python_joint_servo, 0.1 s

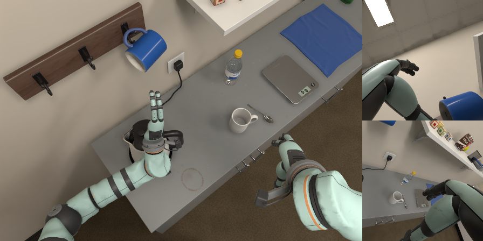R joints 104 79 -66 124 -125 104 -142, 408 -186 576, 0 0 -100, 100 0 0, 81, tips 13 -10 103, 18 89 104, 3 90 105. L joints 42 24 -51 84 -73 -85 126, 583 114 473, 94 26 24, 20 17 -97, 81, tips 13 22 97, 18 -100 97, 3 -101 98. Torso joints 362. Camera 229 -3 1177, 39 5 -92, 13 -99 0
right.servo_j([1.818, 1.372, -1.144, 2.170, -2.184, 1.824, -2.479])
right.gripper.move(0.081)
right.move_thumb(0.013, -0.010, 0.103)
right.move_index(0.018, 0.089, 0.104)
right.move_middle(0.003, 0.090, 0.105)
left.servo_j([0.736, 0.421, -0.883, 1.465, -1.271, -1.481, 2.198])
left.gripper.move(0.081)
left.move_thumb(0.013, 0.022, 0.097)
left.move_index(0.018, -0.100, 0.097)
left.move_middle(0.003, -0.101, 0.098)
torso.move(0.362)

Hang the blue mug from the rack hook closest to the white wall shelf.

finish()
